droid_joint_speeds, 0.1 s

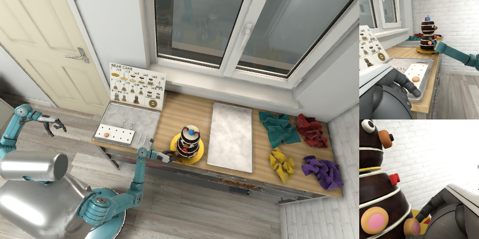R joints 35 15 -15 100 -58 -96 124, 591 -430 56, 71 -52 -47, -45 -85 26, 12, tips 14 31 125, 15 72 126, 6 44 68. L joints 12 57 26 117 120 -91 -3, 364 293 140, -37 -55 -75, -72 68 -14, 44, tips 15 -6 124, 15 -87 126, 6 -44 75. Torso joints 178. Base. Camera 195 -552 1263, 47 15 -87, 42 -91 7

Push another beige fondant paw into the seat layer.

[0.01, -0.01, 0.00, -0.01, 0.00, 0.00, 0.00, 1.00, 0.000, 0.000, 0.000, 0.000, 0.000, 0.000, 0.000, 0.000, 0.000, 0.00, 0.00, 0.01, 0.00, 0.00, 0.00, 0.00, 0.54, 0.000, 0.000, 0.000, 0.000, 0.000, 0.000, 0.000, 0.000, 0.000, 0.000, 0.000, 0.000, 0.00]
